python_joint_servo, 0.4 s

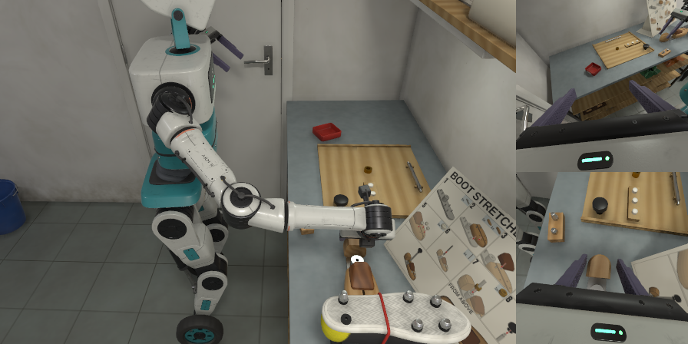R joints 54 52 -51 55 -78 83 -89, 540 -368 58, 8 56 -83, 99 -15 0, 72. L joints -40 28 108 144 -56 101 -20, 204 377 321, 74 -32 -59, -41 -91 -2, 128. Torso joints 390. Base. Camera 248 -1067 843, 2 80 -60, 100 -5 -4
right.servo_j([0.945, 0.907, -0.893, 0.959, -1.363, 1.450, -1.546])
right.gripper.move(0.072)
left.servo_j([-0.702, 0.480, 1.891, 2.506, -0.981, 1.767, -0.343])
left.gripper.move(0.128)
torso.move(0.390)
base.move(0.000, 0.000, 0.000)

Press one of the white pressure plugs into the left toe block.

right.servo_j([0.922, 0.935, -0.882, 1.194, -1.397, 1.274, -1.163])
right.gripper.move(0.059)
